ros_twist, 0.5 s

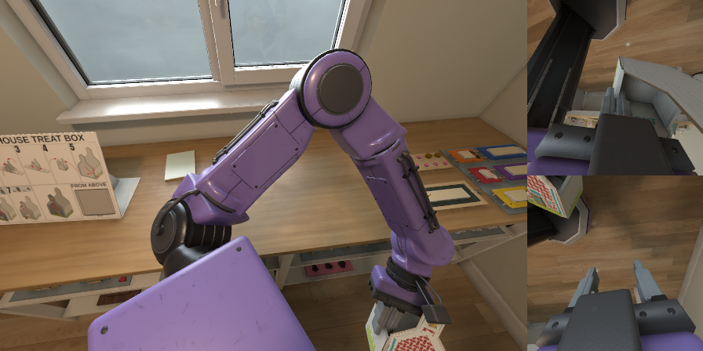R 390 -286 218, 0 0 -100, 94 -34 0, 60. L 321 -44 94, -49 -36 -79, 58 -82 1, 6. Base. Head 58 49. Camera 92 66 622, 35 56 -75, 84 -54 0

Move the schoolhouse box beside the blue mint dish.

right_twist: {linear: {x: 0.000, y: 0.000, z: 0.000}, angular: {x: 0.00, y: 0.00, z: 0.00}}
right_gripper: {position: 0.060}
left_twist: {linear: {x: -0.005, y: 0.211, z: -0.005}, angular: {x: 0.17, y: -0.31, z: -0.41}}
left_gripper: {position: 0.000}
cmd_vel: {linear: {x: 0.000, y: 0.000}, angular: {z: 0.000}}
head: {pan: 0.00, tilt: 0.00}
